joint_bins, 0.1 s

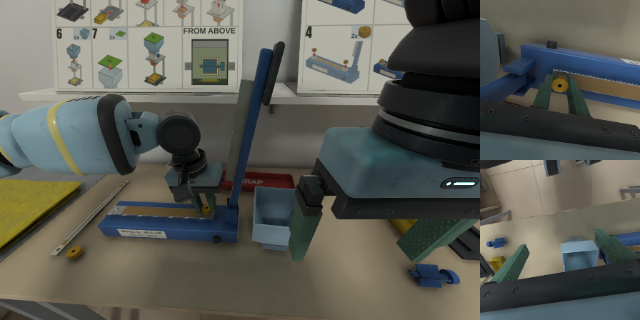R joints 156 35 -75 122 -53 102 -86, 346 -120 988, 0 0 -100, 0 100 0, 110. L joints 144 29 -100 100 107 -79 61, 526 83 834, 0 -13 -99, 14 98 -12, 25. Torso joints 233. Base. Camera 256 0 1152, 84 0 -55, 0 -100 0

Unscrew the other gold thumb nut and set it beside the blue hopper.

128 128 128 128 128 128 128 255 128 128 128 128 128 128 128 0 128 128 128 128
